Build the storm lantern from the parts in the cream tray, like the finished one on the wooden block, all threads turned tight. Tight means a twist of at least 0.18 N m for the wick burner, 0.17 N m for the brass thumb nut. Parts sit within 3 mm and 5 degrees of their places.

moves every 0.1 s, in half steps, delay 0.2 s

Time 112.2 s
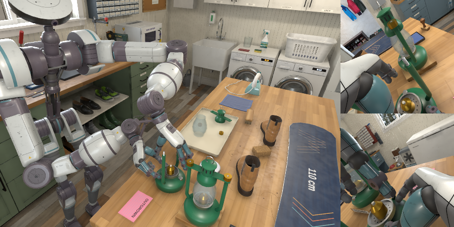C530 R497679432583548470467499406031t527522653i525595655m509554591e362693434 L508660430500600500412500547119t521513652i533370654m509374655e511584553

L503510497500496500500t500487501i500510501m500512500
L503510499500496500500t500488500i500511500m500510500
L503508497500496500500t500491500i500510500m500510500
L503506497500496500500t500491500i500510500m500511500
L503508497500494500500t500490500i500510500m500511500
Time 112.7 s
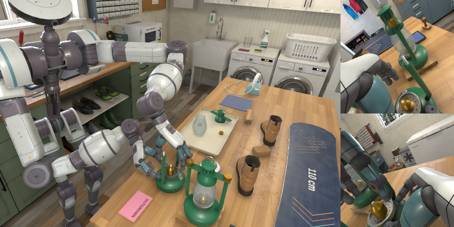C530 R497679432583548470467499406031t527522653i525595655m509554591e362693434 L508661430500600500411500545094t522499653i533383655m509385655e511585553

Lt500490500i500510500m500511500
L503508497502496501500t500490500i500510500m500511500
L503508499502496501500t500491500i500510500m500511500
L503508499500494500500t500491500i500511500m500511500
L505508498500494500500t500491500i500511500m500505500
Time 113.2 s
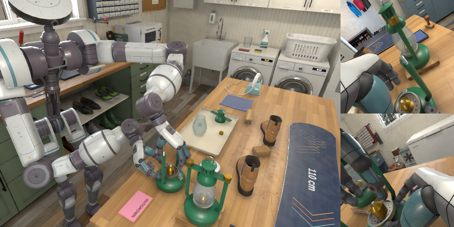C530 R497679432583548470467499406031t527522653i525595655m509554591e362693434 L508662430500600500409500542067t522486654i533397655m509401655e511585551

L503508497t500491500i500506500m500505500
L503508497502496501500t500497500i500505500
L503506497500494500500t500497500i500503500
L503506497t500499499i500503499
L501508498500496500500t500493499i500504499m500503499
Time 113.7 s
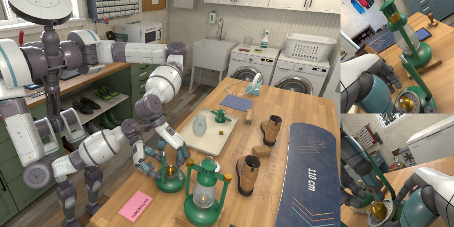C530 R497679432583548470467499406031t527522653i525595655m509554591e362693434 L508663430500600500407500537042t522474654i533411655m509412655e511586550

L503508499502496501500t500498500i501500500m501500500
L503508497502494501500
L503506497499494502500i500499500
L503508497499496502500m500499500
L504508500500496500500e500496496
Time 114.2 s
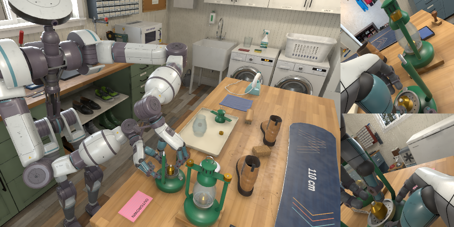C530 R497679432583548470467499406031t527522653i525595655m509554591e362693434 L508664430500600500405500533037t521471653i534413655m509413655e511587548

L503508499500496500500
L502506496500496500500
L503508497502496501500
L505508498502496501500
L503508497500496500500
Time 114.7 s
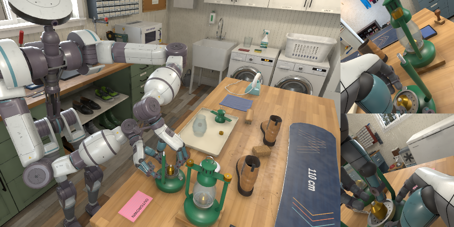C530 R497679432583548470467499406031t527522653i525595655m509554591e362693434 L508665430500600500404500529038t521471653i533413654m509412654e511586547

L503506497500496500500
L503506499
hold
hold
L503504497
hold
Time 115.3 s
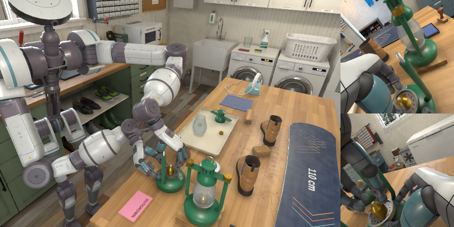C530 R497679432583548470467499406031t527522653i525595655m509554591e362693434 L508666430500600500404500526038t521471653i533413654m509412654e511587546

hold
R503528499 L503510497
R503532499 L503516497
L503520497
L505518498
L505518498
L505518498
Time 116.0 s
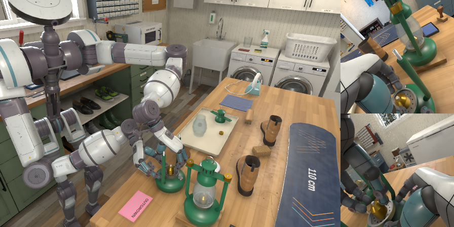C530 R497679432583548470467499406031t528522653i526595655m509554591e362693434 L508668430500600500404500526038t521471653i533413654m509412654e511588546

L503520497
L503518497
L503512499
R503530497
hold
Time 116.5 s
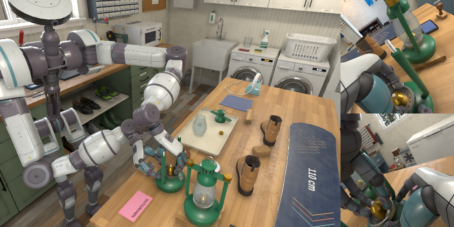C530 R497679432583547470467499406031t528522653i526595655m509554591e362693434 L508672430500600500404500526038t521471653i533413654m509412654e511591545

hold
Lt500496500i500502500m500504500
Lt500494500i500504500m500505500
Lm500505500
Lt500495500i500504500m500505500
Lt500496500i500504500m500501500
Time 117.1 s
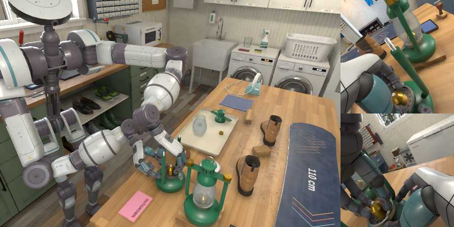C530 R497679432583547470467499406031t528522653i526595655m509554591e362693434 L508672430500600500404500526035t522469653i533414654m509414655e511591546

Lt500500499i500499500
Lt501486496i499505498m499507497
Lt502474491i498512496m499514494
Lt502474492
hold
L505504498500502500500
L506504496500510500500e501492507
L505504498500514500500
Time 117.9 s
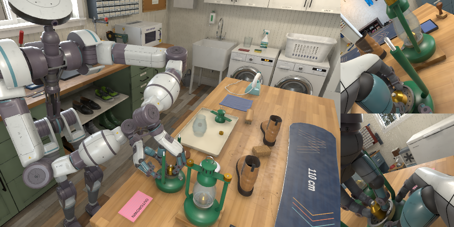C530 R497679432583547470467499406031t528522653i526595655m509554591e362693434 L507672430500600500404500526023t522462653i533418654m509418654e511591546

L505504498500516500500t502472490i499513497m499514495
L506504496500516500500t502469488i499515496m499515494
L504504495499518502500t502465486i498517495m499517493
L504504495499518502500m500516493
L504504495500518500500
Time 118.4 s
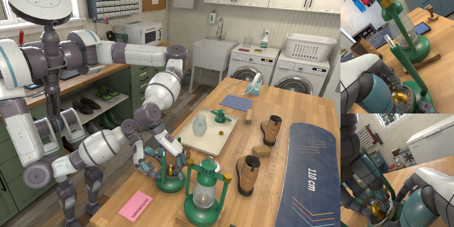C530 R497679432583547470466499406031t528522653i526595655m509554591e362693434 L508672430500600500407500537023t523462653i533419654m508420654e511590548

L504504495500518500500t500466486
L504504495500518500500
L504504495500514500500
Lt498466486
hold
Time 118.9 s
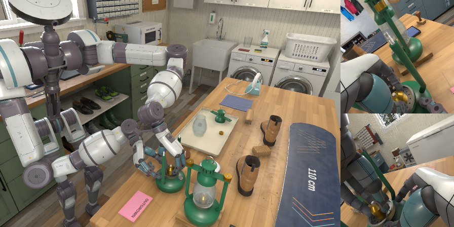C530 R497679432583547470466499406031t528523653i526595655m509554591e362693434 L508672430500600500413500549022t525462653i533418654m508420654e511590553

hold
Lt498482494i499509497m500507497
L504502495t501500500i500501500m500501500
Lt500501500i500499500m500499500
L502502494
Lt499500500i500499500m500499500e499492497
L502498494i500499500m500499500
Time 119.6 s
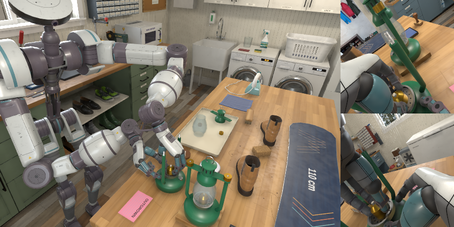C530 R497679432583548470466499406031t528522653i526595655m509554591e362693434 L508672430500600500415500553026t527465653i533417654m508419654e511590554

L503472497t499504500i500495500m500495500
L507446503t497510500i500491500m501490500
L516422522497500503500t497513500i500489500m501487500e501462544
L526420546493500506500t497513500i500488500m501488500e500462576
L539436571490500509500t498512500i500489500m500490500e496478609
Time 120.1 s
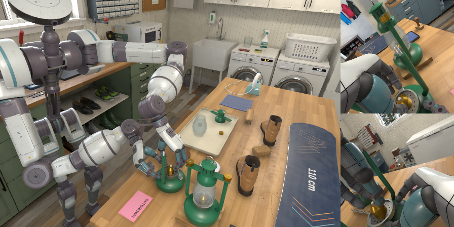C530 R497679432583547470467499406032t528522653i526594655m509554591e362693434 L508663431501600500415501553040t524471653i533410654m509412654e511586555

L549456589486498512500t498511500i500489500m500490500e489496630
L554474597484498513500t499511500i500489500m500489500e480508646
L554484602482498512500t499508500e470514644
L554490602481498514500t500505500i500497500e461518645
L554492602480498515500e454520637
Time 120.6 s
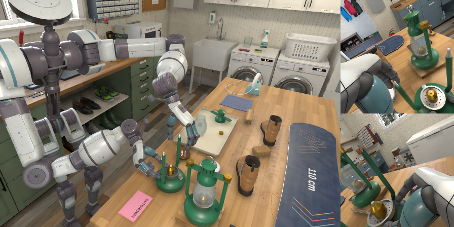C530 R497679432583548470467499406031t528522653i526595655m509554591e362693434 L518649452493599487415501552075t522489653i533392655m509394654e509582583

L554492602480498515500i500501500e446518634
L554494602478498515500e440518622
L554492602478498515500e435518614
L554492602478498515500e434516602
L554494602479498513500
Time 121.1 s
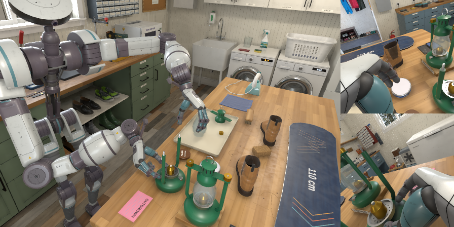C530 R497679432583548470467499406031t528522653i526595655m509554591e362693434 L530645478482593469414500551080t521492653i533391655m509392654e497587618

L554494602479496513500
L552494601479496513500
L553494599479498513500
L555494600479498513500e447508551
L555494600482498512500e453510543
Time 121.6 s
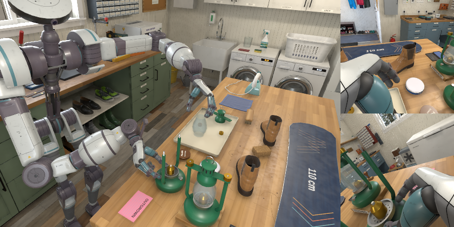C530 R497679432583547470467499406031t528522653i526595655m509554591e362692434 L542642505473583451413500549081t521492653i533391655m509392654e479590642

L550502596484498511500e462510533
R503530497 L548506586485500509500e469508526
Re495498502 L540522569491500507500e480508515
L531534550494500504500
L518536525
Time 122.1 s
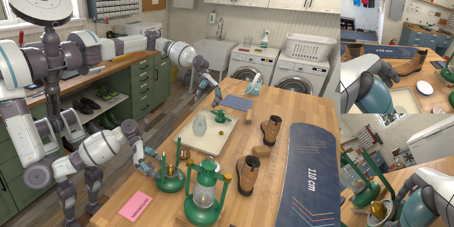C530 R497679432583547470467499406031t528522653i526595655m509554591e362694434 L554641530467572439412500548081t521492653i533391655m509392654e468592653

L507544509
L505524498
hold
hold
hold
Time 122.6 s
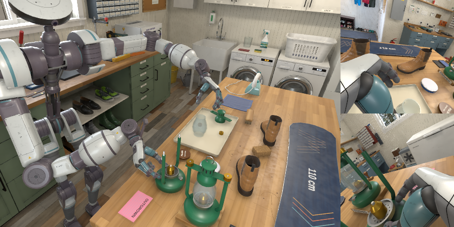C530 R497679432583547470467499406031t528522653i526595655m509554591e362693434 L557648536466571438412501548081t521492653i533391655m509392654e467593654

L496520485t500497500i500504500m500504500
L489538471i500502500m500502500
L485546463t500486499i500507500m500507499
L485544463t500499500i500502500m500502500
L485542465t500495500i500504500m500504500
L488540468t500505500i500499500m500499501
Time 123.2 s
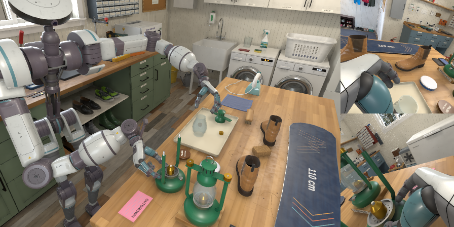C530 R497679432583547470466499406031t528522653i526594655m509554591e362693434 L555654531466571438412500548073t522488653i533394655m509395654e469592652

L491530474
L494522480t500503500
L498514488
hold
hold
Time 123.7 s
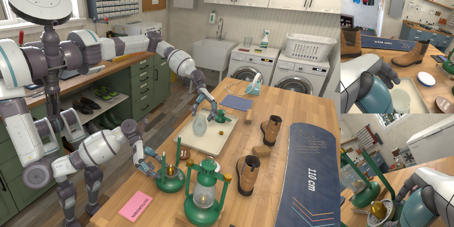C530 R497679432583547470466499406031t528522653i526594655m509554591e362693434 L551662524466571438412500548071t521488653i533396655m509396655e472593650

hold
Lt500496500i500504500m500504500
Lt500494500i500505500m500505500
Lm500505500
Lt500496500i500505500m500505500
Lt500496500i500505500m500505500
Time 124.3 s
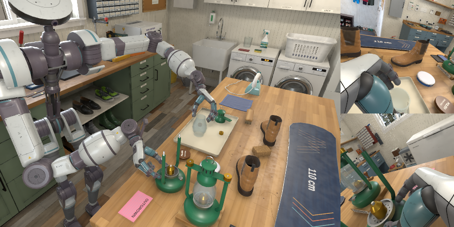C530 R497679432583547470466499406031t528522653i526594655m509554591e362693434 L550662524466571438412500548064t522484653i533400655m509400655e472593649

Li500505500m500506500
Lt500496500i500505500m500506500
Lt500496500i500505500m500506500
Lt500501500i500505500m500501500
Lt499500500i501500500m500501499
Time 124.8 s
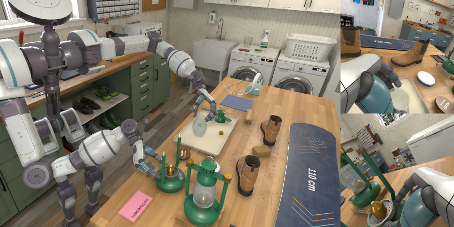C530 R497679432583547470466499406031t528522653i526594655m509554591e362693434 L550662524466571438412500548052t522480653i533407655m509408655e472593649

Lt500492499i500502499m500504498
Lt501484498i500505499m500507498
Lt502479497i499508499m499510498
Lt501481497i499508499
Lt501481497i499510499m499511498
hold
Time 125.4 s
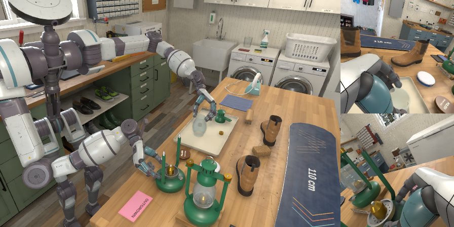C530 R497679432583547470467499406031t528522653i526594655m509554591e362693434 L550662524466571438412500548048t522478653i534409654m509409654e472593649

hold
Li499509498m500510497
hold
L500494485
R503528497 L490474463
L479452438
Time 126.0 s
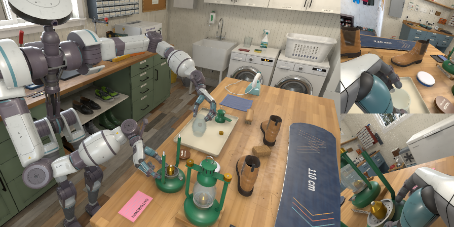C530 R497679432583547470467499406031t528522653i526594655m509554591e362693434 L550662524466571438412500548048t522478653i534410655m509410655e472593649

L472436425
L469430417
L469430417
L469432417
L469430417
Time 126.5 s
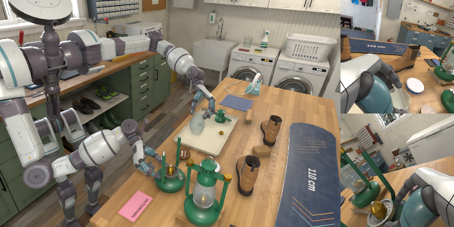C530 R497679432583548470466499406032t528522653i526594655m509554591e362693434 L545651511467571438412500548048t522478653i534410655m509410655e475592647

L469432417
L469432417e536484461
L469430417e536480457
L469430417e539476451
L469434417
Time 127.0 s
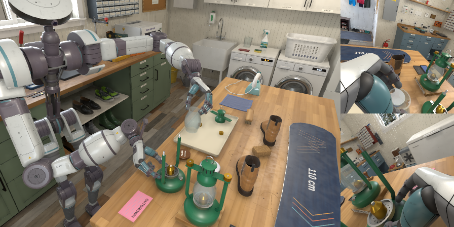C530 R497679432583548470466499406032t528522653i526594655m509554591e362693434 L536632490466571438412500548048t522478653i534410655m509410655e483589639

L469432417
L469430417
L470432417
L470432417e536464433
L470432417e534458427
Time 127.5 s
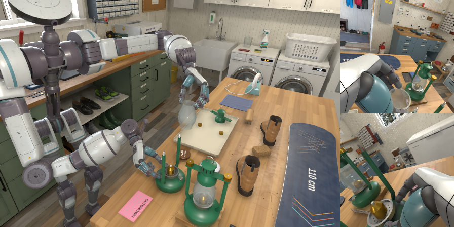C530 R497679432583548470466499406032t528522653i526594655m509554591e362693434 L525611467466571438412500548048t522478653i534410655m509410655e493583625

L469430415e532460427
L467434414e529458423
L468454412
L466490411
L473536427
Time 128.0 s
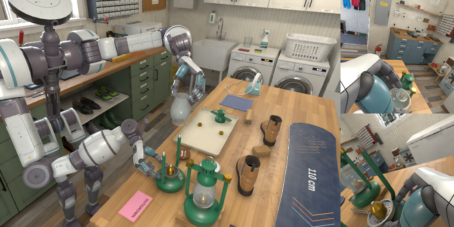C530 R497679432583548470466499406032t528522653i526594655m509554591e362693434 L516592446466571438412500548048t522478653i534410655m509410655e501573606

L487580455e513516464
L499608482e507530488
L502618496e505540498
L504616500
L505618498
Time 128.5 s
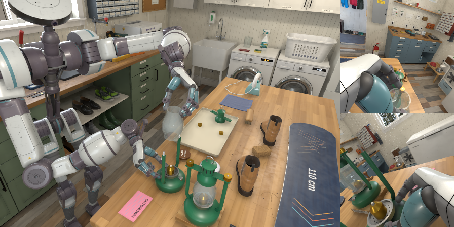C530 R497679432583548470466499406032t528521653i526594655m509554591e362693434 L509603430466571438412500548048t522478653i534410655m509410655e506573592

L503612497e504546500
L503602499e503540493
L504584500t500480496m500509497e502534494
L505568498e502530496
L505554498e502524496
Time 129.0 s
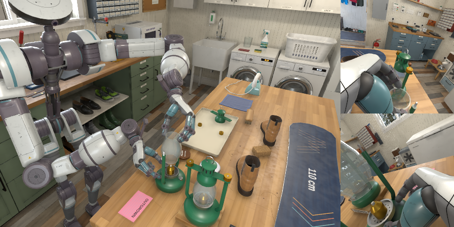C530 R497679432583548470466499406032t528522653i526594655m509554591e362693434 L509632431466571438412500548048t522478653i534410655m509410655e507585592

L503538497
L503524499
hold
hold
hold
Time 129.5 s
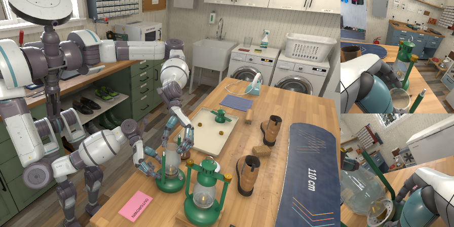C530 R497679432583548470466499406032t528522653i526594655m509554591e362693434 L509643431466571438412500548048t521478653i534410655m509410655e508591591

L505504498
L509506500
L511508500
L507512499
L505514498
L503514497
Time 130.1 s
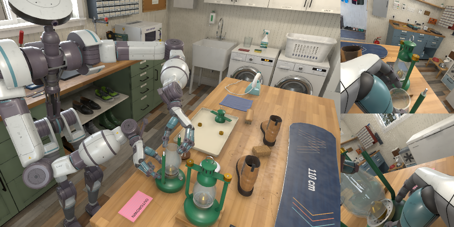C530 R497679432583548470466499406032t528522653i526594655m509554591e362693434 L510644431466571438412500548048t521478653i534410655m509410655e508591591

L503512497
L503512497
L505510498
L505510498
L503508497
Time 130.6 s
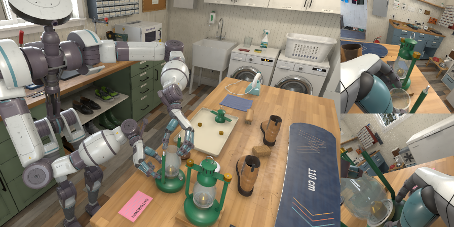C530 R497679432583548470466499406032t528522653i526594655m509554591e362693434 L510647431466571438412500548048t521478653i534410655m509410655e508592591

L503508497
L503508497
L503508499t502480496
L503506499
hold
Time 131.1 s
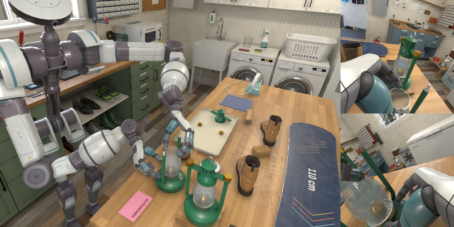C530 R497679432583548470466499406032t528522653i526594655m509554591e362693434 L510649431466571438412500548048t521478653i534410655m509410655e508593591

hold
Lt501490499i499505499m500505499
Lt499500500i500501500m500501500
Lt500501500i500499500m500499500
hold
Lt500499500i500498500m500498500
Lt500500499
Lt500504500i500495500m500494500
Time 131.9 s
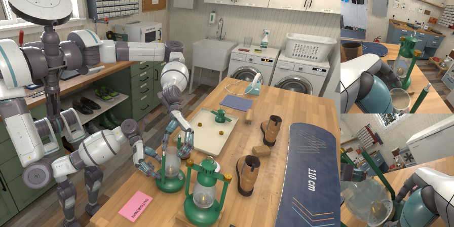C530 R497679432583548470466499406032t528522653i526594655m509554591e362693434 L510649431466571438412500548052t521480653i534408655m509408655e508593591

L506504501502498501500t500508500i500492500m500491500
L518504523502494501500t500509500i500490500m500490500
L531506550502490501500t500504500e486494548
L543506577503486499500e477494573
L547504588503484499500i500499500e472496579
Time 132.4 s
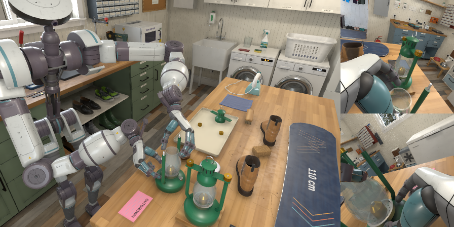C530 R497679432583548470467499406032t528522653i526594655m509554591e362693434 L511649433467571438411500546067t521487653i534400655m509399655e507593593

L549506593504480500500e468500584
L550504591504478500500e466498579
L550504591504476500500e464496574
L550506591505476498500e463498571
L549506593505474498500e461498564
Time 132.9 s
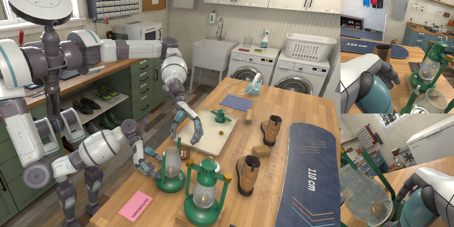C530 R497679432583548470467499406032t528522653i526594655m509554591e362693434 L523649456478573435405500531071t521488653i534397655m509397655e500593613

L549506593506474501500
L550504591506474501500
R503528499 L548508591506472501500
L549506589506470501500
L549504589506470501500
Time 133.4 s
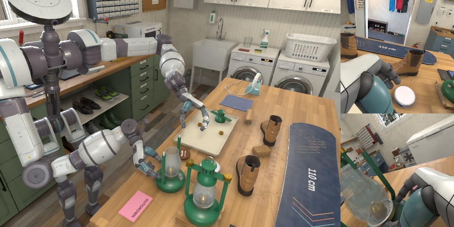C530 R497679432583548470467499406032t528522653i526594655m509554591e362692434 L535650481494576435400500509071t521488653i534397655m509397655e489592630

L550504591506472501500
L550504591506472501500
L550504591506470501500
L549504589506470501500
L549506589508472501500
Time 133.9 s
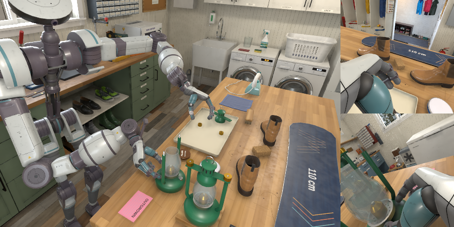C530 R497679432583548470467499406031t528522653i526594655m509554591e362693434 L548650506511578439402500482071t521488653i534397655m509397655e479591642

L551506589507472503500
L551504589506472502500e473502523
L551504589506474502500e475504522
L551506589506474502500e476502520
Re498502506 L553502588506476502500e479500517
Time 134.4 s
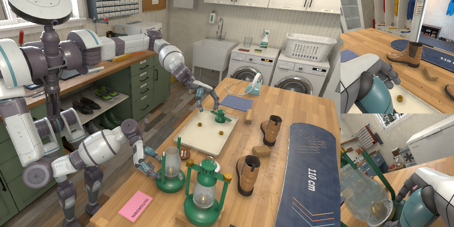C530 R497679432583548470467499406031t528522653i526594655m509554591e362693434 L560650531524581447409500457071t521488653i534397655m509396655e472590650

L551508589506478502500e482498516
L551508589504478502500e485500515
L548514586504480502500e486502512
L544524576504484502500
L534532558504488502500
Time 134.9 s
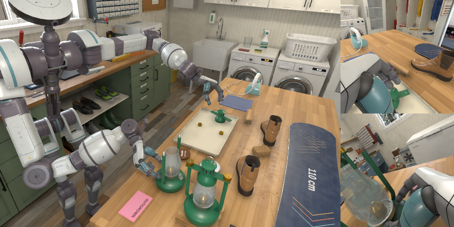C530 R497679432583548470466499406031t528522653i526595655m509554591e362693434 L573651556533584456420499439071t521488653i534397655m509396655e466591654

L525540539502492501500
L515540520
L508536506
L504522500
hold
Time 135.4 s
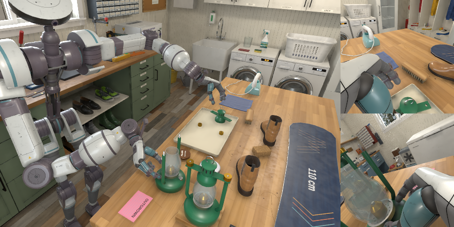C530 R497679432583548470467499406031t528522653i526595655m509554591e362693434 L580659570536585460426499432071t521488653i534397655m509396655e464591656

hold
L510524491t500498500i500502500m500502500
L518544484t500497500i500501500
L522554479t501491500i500504500m500504499
L524552480t500498500i500502500m500502500
